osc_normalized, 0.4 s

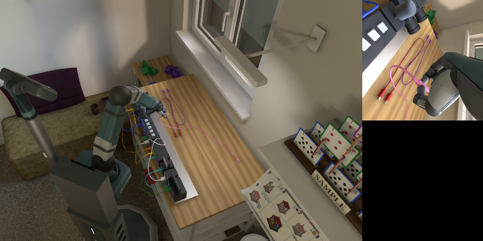R 605 -89 984, 14 -48 -87, 85 50 -15, 0, tips 17 36 105, 19 55 108, 6 45 63. Base. Camera -526 -606 2351, 62 23 -75, 38 -92 4

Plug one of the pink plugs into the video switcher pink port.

[-0.493, 0.481, 0.004, 0.052, 0.204, 0.146, 1.00, 0.000, 0.000, 0.000, 0.000, 0.000, 0.000, 0.000, 0.000, 0.000, 0.000, 0.000, 0.000]
